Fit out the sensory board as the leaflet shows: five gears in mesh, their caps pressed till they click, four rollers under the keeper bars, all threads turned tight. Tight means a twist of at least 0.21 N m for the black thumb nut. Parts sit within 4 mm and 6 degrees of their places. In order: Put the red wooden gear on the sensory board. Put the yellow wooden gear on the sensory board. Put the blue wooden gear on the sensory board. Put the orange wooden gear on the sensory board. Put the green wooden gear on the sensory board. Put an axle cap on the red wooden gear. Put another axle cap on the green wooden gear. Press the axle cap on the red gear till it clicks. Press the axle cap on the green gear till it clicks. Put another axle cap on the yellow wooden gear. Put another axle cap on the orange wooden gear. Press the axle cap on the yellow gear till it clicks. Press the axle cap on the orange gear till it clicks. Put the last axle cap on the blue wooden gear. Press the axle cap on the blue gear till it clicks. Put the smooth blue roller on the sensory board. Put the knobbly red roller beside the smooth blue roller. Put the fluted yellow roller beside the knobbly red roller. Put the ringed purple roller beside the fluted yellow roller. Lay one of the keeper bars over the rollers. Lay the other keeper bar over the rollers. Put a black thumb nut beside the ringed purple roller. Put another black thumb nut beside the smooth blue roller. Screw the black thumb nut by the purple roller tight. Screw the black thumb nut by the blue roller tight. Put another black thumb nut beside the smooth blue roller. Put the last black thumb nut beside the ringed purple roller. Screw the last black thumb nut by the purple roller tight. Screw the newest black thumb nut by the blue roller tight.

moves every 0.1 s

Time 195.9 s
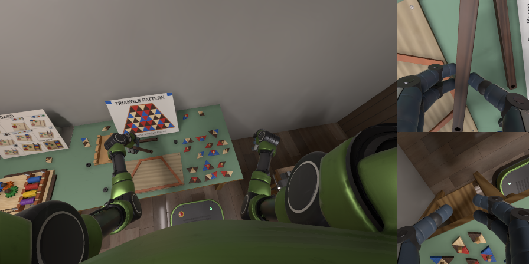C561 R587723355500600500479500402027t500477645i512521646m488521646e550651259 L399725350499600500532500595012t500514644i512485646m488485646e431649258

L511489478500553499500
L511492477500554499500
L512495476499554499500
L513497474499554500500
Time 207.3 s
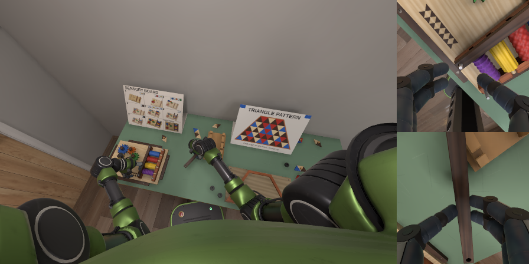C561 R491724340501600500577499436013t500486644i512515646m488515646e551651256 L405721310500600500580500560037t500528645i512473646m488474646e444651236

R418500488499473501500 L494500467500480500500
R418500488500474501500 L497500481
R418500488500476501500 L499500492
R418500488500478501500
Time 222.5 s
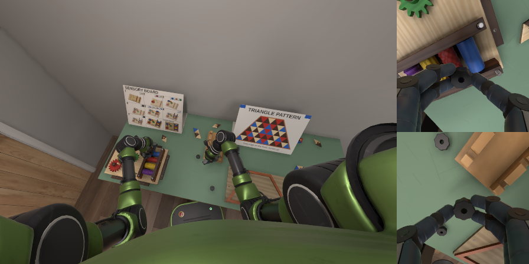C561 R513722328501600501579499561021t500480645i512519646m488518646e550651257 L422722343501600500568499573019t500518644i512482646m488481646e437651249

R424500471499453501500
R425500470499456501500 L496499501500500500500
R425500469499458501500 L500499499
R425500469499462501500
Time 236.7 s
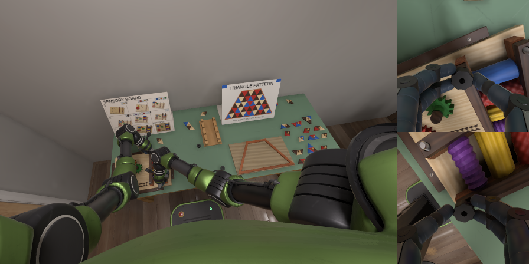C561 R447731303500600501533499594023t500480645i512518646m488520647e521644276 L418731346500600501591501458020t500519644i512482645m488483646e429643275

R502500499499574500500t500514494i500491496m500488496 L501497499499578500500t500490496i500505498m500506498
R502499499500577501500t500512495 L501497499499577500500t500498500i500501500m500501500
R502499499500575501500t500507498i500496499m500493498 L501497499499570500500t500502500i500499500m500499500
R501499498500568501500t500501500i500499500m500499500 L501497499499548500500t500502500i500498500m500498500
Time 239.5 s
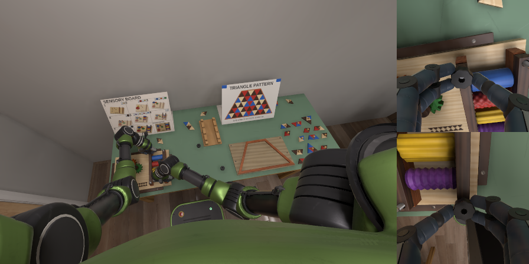C561 R448731303502600499599498515020t500481644i512518646m488517646e535650266 L418731347500600500598500482020t500519644i512482646m488483645e429645272

R501495500501538502500t500508497i500494498m500495498 L501498499499558500500t500486495i500511497m500509497
R501490499501501502500t500499500i500499500m500500499 L501498499500556500500t500485494i500513496m500511496
R501485499501468501500t500498500i500501500m500502500 L501498499499557500500t500484494
R500485499501445500500i500502500 L500498499499562500500
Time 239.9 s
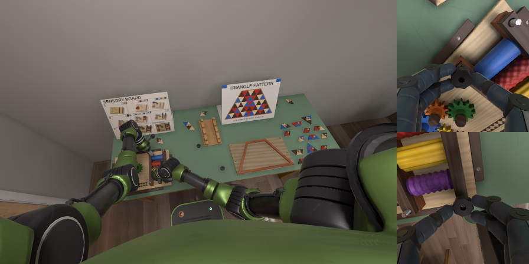C561 R448728303501600500599499515023t500479645i512519646m488518645e538650264 L418731346500600501566500425019t500518644i512482646m488483645e428640282

R500491499500433500500t500499500 L501497499499566501500t500487495i500511496m500509497
R500497499499426500500i500502500m500503500 L501492499500534501500t500495498i500505499m500504499
R500499499499424501500t500498501m500503501 L502485500500488501500t500501500i500499500m500499500
R501505499498423500500i500502501m500503501 L502484500500448500500t500502500i500498500m500498500
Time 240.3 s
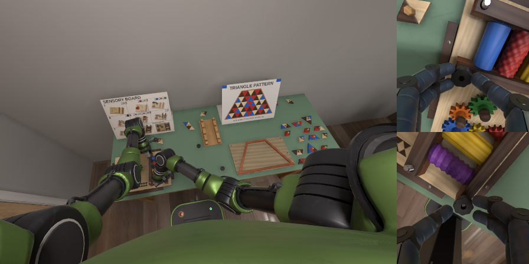C561 R447727302500600501555499584027t500477645i512521646m488521646e529648270 L418729346500600501544501410022t500520645i512481646m488481646e430639284

R501511498498426500500t500501501i500499501m500499501 L501487500500430500500
R501512497498463499500t500502499i500499500m500499500 L501495498500425499500t500501500
R501507498499512499500t500510497i500492498m500493498 L501499499500423499500t500502500i500498500m500498500
R501503499500553499500t500502500i500498500m500499500 L501501499500423499500t500503501m500498501
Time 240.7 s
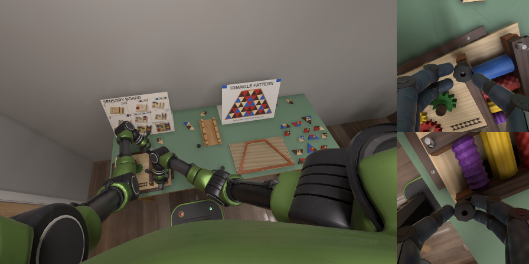C561 R448731303501600500526499597022t500481644i512518646m488520646e520644276 L418727347499600500597501476025t500521644i512479646m488480646e430643275

R502500499500571500500t500507498i500494498m500493498 L502503499501423499500m500497501
R503500499500576501500t500513495i500491497m500488496 L502507499501423500500i500499501
R502500499500577501500t500517493i500488496m500484495 L502511499501426500500t500499500i500501500m500502500
R501499498500572501500t500515494i500490497m500485495 L501510499501458500500t500496500i500504500m500504500
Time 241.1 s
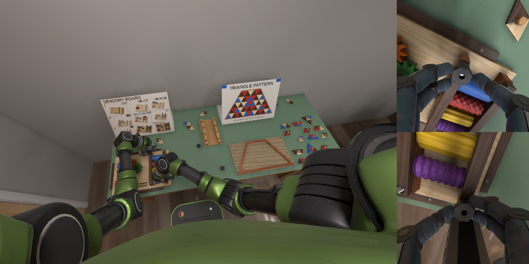C561 R447731303502600500590499543019t500482644i512516645m488519646e531649269 L418730347500600499581501559027t500523645i512478646m488479646e433648261

R501499498500565501500 L501506499502499500500t500496499i500503499m500503499
R501498498501553501500t500511496i500493498m500490497 L500502500502534500500t500501500i500503500m500502500
R501493497500520501500t500504499i500498499m500496499 L501501499501550500500t500494498i500505499m500504499
R500488497500484501500t500499500i500501500m500501500 L501500499500555500500t500486495i500511497m500510497
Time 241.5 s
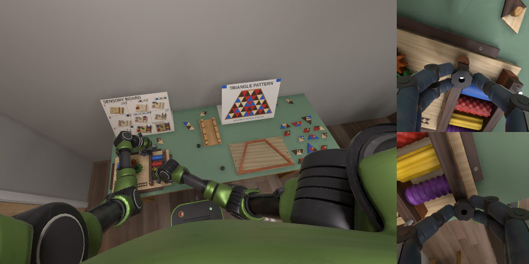C561 R448730303501600500600499495021t500480645i512517646m488520646e538650263 L418731346500600500595500530022t500520645i512481646m488482646e432648263

R500485497500455501500t500498500i500502500m500502500 L501499498500559501500t500479491i500516494m500515494
R500487497500438501500m500503500 L501499499500566501500t500483493i500514495m500514495
R501493498500429501500m500502500 L501498499500572500500
R500498499499424501500t500498500i500503500 L500498499499576500500t500485494m500512496
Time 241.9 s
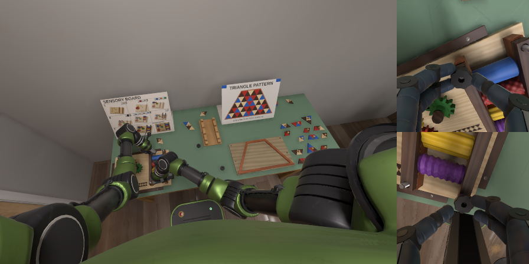C561 R447727303501600501579499561024t500479645i512518646m488522646e533649268 L418731347499600501589501455019t500518644i512482646m488483645e428643276

R500502500499423500500i500504500 L500498499498577500500t500486495i500512496
R501509499499423500500t500498501 L500498499498577501500
R502513498498442499500t500501501i500500501m500498500 L501495499499559500500t500491497i500507498m500507498
R502510498498488499500t500504499i500496499m500496499 L501488499499513500500t500498500i500501500m500501500
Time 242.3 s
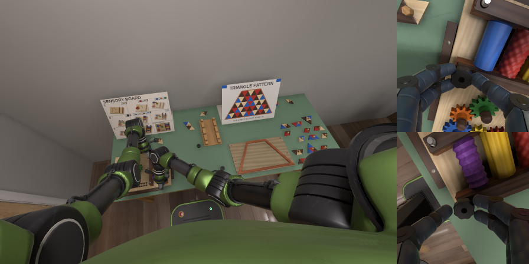C561 R448730302500600500512500599027t500478645i512521646m488522646e520644276 L418731346500600501531501405019t500519644i512482646m488483646e430638285

R501505498499534499500t500513495i500489497m500490497 L502484499500467500500t500501500i500499500m500499500
R501501499500564500500t500521491i500483494m500483494 L502484499500437501500t500502499i500498499m500498499
R501499498501574500500i500485495m500483494 L502490499500426500500t500500499
R501499499500577500500i500486495m500483494 L502497498500423499500t500501500i500497500m500497500
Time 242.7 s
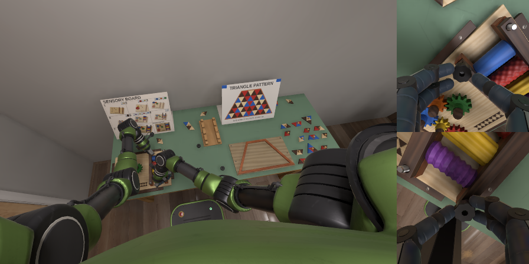C561 R447731303501600501571499570019t500482644i512517645m488519646e527647272 L418727346499600501583501445023t500520644i512480646m488481645e429641279

R501499499500574501500 L501500499500426499500t500502501m500497501
R501499499500567501500t500517493 L501502499500433499500t500502501i500498501
R502499498501560502500t500516494m500485495 L501503500500440499500t500502501m500498501
R501496497501539502500t500509497i500493498m500491498 L501505499501444500500t500502501
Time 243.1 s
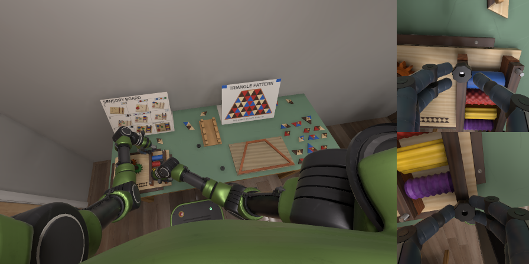C561 R447731303501600500600499500019t500482644i512516645m488519646e537650264 L418728347500600499598500519027t500522645i512478647m488478646e430646267

R501490497501504501500t500501500i500499500m500499500 L501507499501445500500
R500485497500471501500t500499500i500501500m500502500 L501509499501446501500t500499500i500502500m500501500
R500485497500447500500i500501499 L501508499501475500500
R500490498500434501500i500500499 L501505499501516501500t500491497i500507498m500507498
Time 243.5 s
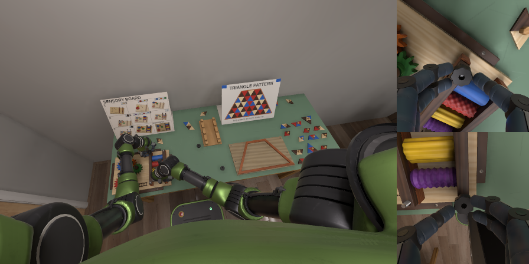C561 R447727303501600501595499530021t500481644i512518645m488520646e537650265 L418731347501600499578500562026t500522645i512479647m488479646e434649259

R500497499500426500500t500499500i500503500 L501503499501553501500t500496500i500504500m500504500
R500499500499423500500t500497501i500504501m500501500 L500501500501571501500t500493498i500506499m500505499
R500505501499423500500t500496501m500502500 L500500500500576500500t500487495i500513496m500509497
R501512499498424499500t500499501i500501501m500500501 L501500499499577499500t500482492i500517494m500512495
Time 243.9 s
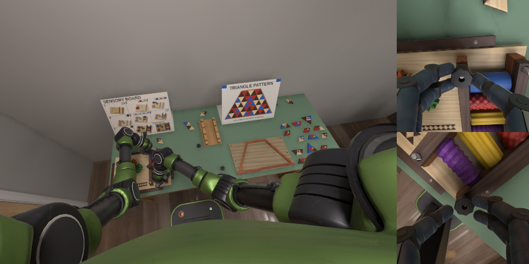C561 R447728303500600502537499593026t500478645i512521646m488522646e526647273 L418731346499600501599501490020t500519644i512481646m488483645e430645270

R501512498498458499500 L501499499499577500500t500485494i500514495m500510496
R501508498499507499500t500508498i500495499m500494499 L501498499499577500500i500515495m500510497
R501503499500550500500t500503500i500496500m500499500 L501498499499578500500t500486495i500514495
R502501499500570500500t500506498i500495499m500493498 L501498499499576500500t500487496i500513496m500509498
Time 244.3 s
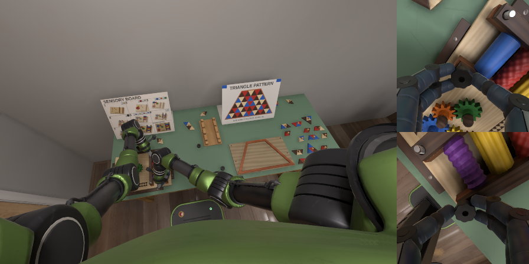C561 R447731303501600501543499590023t500481645i512519646m488522647e522645275 L418731346500600501554501416019t500518644i512481646m488484645e429639283

R502499499500576501500t500513495i500491497m500487496 L502493499499542500500t500494498i500506498m500504499
R502500499500577501500t500518492i500487495m500483494 L502486499499494500500t500501500i500499500m500500499
R502499498500572501500t500516493m500485494 L502484499499457500500t500502500i500498500m500499500
R501499498500564501500t500516494m500486495 L502486499500444500500m500499499
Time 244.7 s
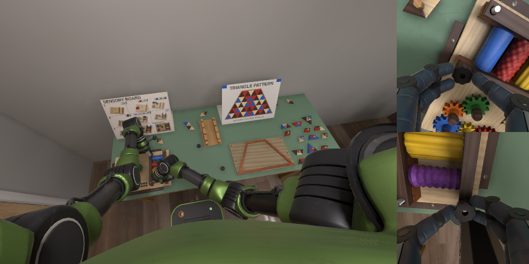C561 R447731303502600500597498526019t500482644i512518645m488519646e534649266 L418728346500600501557501418022t500520644i512480647m488482646e430639283

R501498497500555501500t500513495i500490497m500488496 L502494498500444500500
R501494497500525501500t500506498i500496499m500495499 L502498499500445500500t500502500i500498500m500497500
R501489497501490501500t500499500i500501500m500501500 L501499499500445500500t500502501m500497501
R501485496500459501500t500498500i500502500m500502500 L501500499500443500500t500503501m500497501
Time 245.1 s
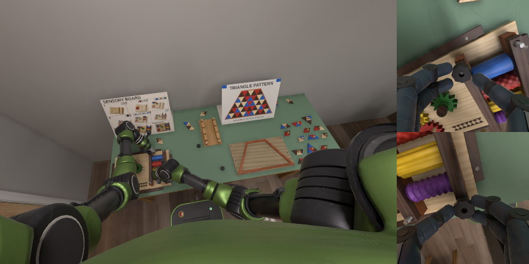C561 R447730302501600500600499504022t500480644i512520646m488519646e538650263 L418727346499600500595501469026t500522645i512478647m488480646e429643275

R500486497500440501500 L501502499501436500500
R500492498500430501500m500502500 L501505499501430499500
R500497499500425501500t500498500i500502500 L501509499501425499500m500499500
R500501500499424500500t500498501m500501500 L501511500501430499500
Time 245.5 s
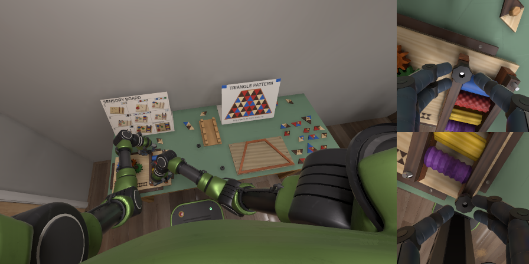C561 R447727303500600501567499574025t500479644i512521646m488521646e531649269 L418729347500600499588500548029t500523645i512477647m488478646e432648263

R501508500499423499500t500497501m500501500 L501509500501451500500
R501513499498429499500i500502500
R502511498498450499500i500501501 L500501500501492501500
hold
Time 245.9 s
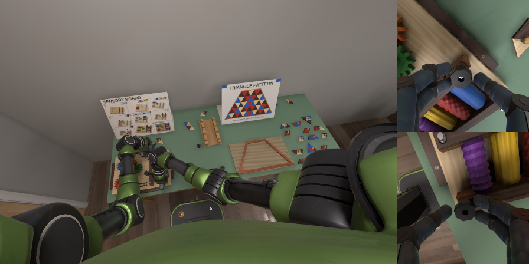C561 R447731302500600500500500600029t500477645i512522646m488523646e517643277 L418731347500600500568500573029t500523645i512477647m488478646e435649256

hold
R502500499500498500500
hold
hold
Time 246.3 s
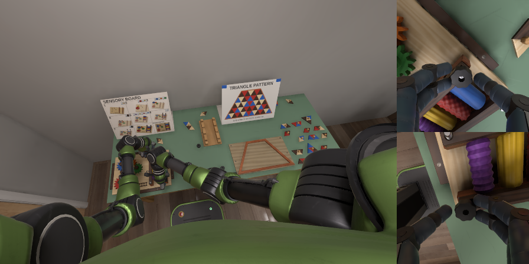C561 R447731302500600500496500600029t500477645i512522647m488523646e515642278 L418731347500600500568500573029t500523645i512477647m488478646e435649256

R501499500500504500500i500498500m500501501 L501499499500504500500t500499500i500501500
R501500501501525500500t500504501i500495500 L500499499500525500500t500495500i500505500m500504500
R501500502501549500500 L500499499500548500500
R502501501501568500500 L501498499500567500500t500499500m500504500
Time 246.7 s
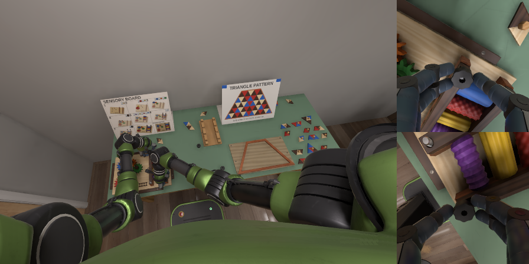C561 R448731303501600501529499596026t500479646i512519647m488524647e519644277 L418731347499600500588500547024t500522646i512481647m488481646e433649260

R501500500500575500500t500505498i500496498m500493498 L502499498500574500500t500495498i500502499m500502499
R501499500500577501500t500511495i500492497m500489497 L501498498500577500500t500490496i500506497m500505498
R501499500500576501500t500513494i500490496m500487496 L501498499499576500500t500488495i500508496m500507497
R501498500501569502500t500511495i500492497m500492497 L501497499499569500500t500488496i500509497
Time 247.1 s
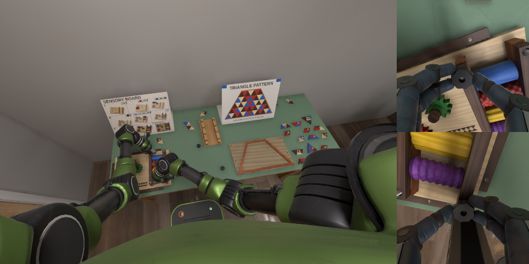C561 R448732303502600500592498539020t500481645i512516646m488518646e532649268 L418732346499600501592501462020t500519644i512482646m488482645e429643275

R500498499501562502500t500512496i500491497m500492498 L501497499498561500500t500486495i500510497m500509497
R500496499501548502500t500509497i500494498m500495498 L501497499499556500500t500485494i500511496m500510496
R500491499501515502500t500503500i500498500m500499500 L501497499499555501500
R500486498501480501500t500499500i500501500m500501500 L501497499499556501500t500485494i500513496m500511496
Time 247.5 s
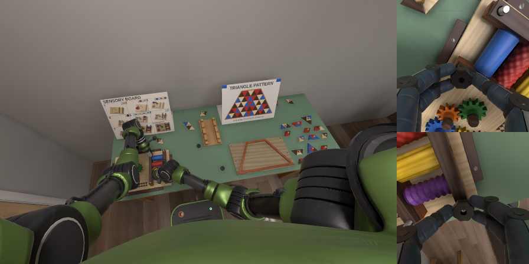C561 R448731303501600500600499496021t500480645i512517646m488519646e538650263 L418732346500600501549501413019t500518644i512482646m488482645e429639284

R500484498501452500500t500498500i500502500m500502500 L501493499499537501500t500492497i500507498m500506498
R500488499500437500500m500502500 L501486499499497500500t500499500i500501500m500501500
R500494498499429500500i500503500 L501483500500457500500t500502500i500499500m500499500
R500498498499424501500t500498500i500504500 L501485500500433500500t500502500i500498499m500499499
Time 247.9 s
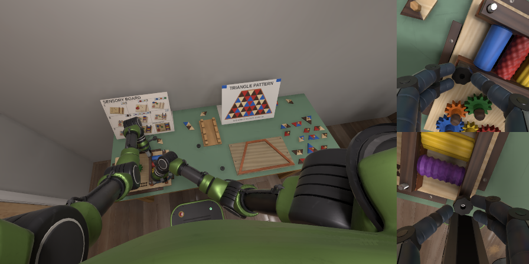C561 R447727303501600501578498562025t500478645i512519646m488521646e533649267 L418728346500600501554501416021t500519644i512481646m488482646e430639284

R501502498499423500500m500502500 L501493499500425500500t500502500
R501510499499423500500 L501498498500423499500t500502500i500497500m500497500
R501513499498446499500m500501500 L501500499501423499500t500503501m500497501
R501511498498492499500t500506498i500495499m500496499 L502503499501422499500i500498501
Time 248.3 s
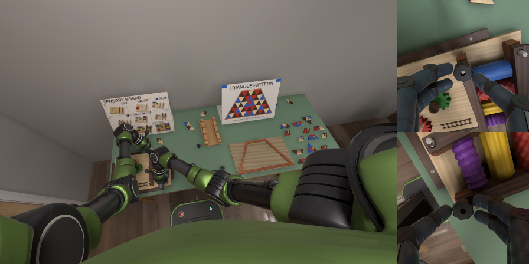C561 R448730303499600501512499599028t500477645i512522646m488522646e520644276 L418727347499600500599501488026t500522645i512479646m488479646e429644273

R502505498499538499500t500501500i500498500m500499500 L502506500501422499500m500498501
R503501499500565500500t500503501i500496501m500497501 L503510499501422500500
R502499499500575500500t500504499i500497499m500497499 L503510499501445500500t500496500i500504500m500504500
R501499499500577501500t500514495i500490497m500490497 L503507499501492500500m500504500
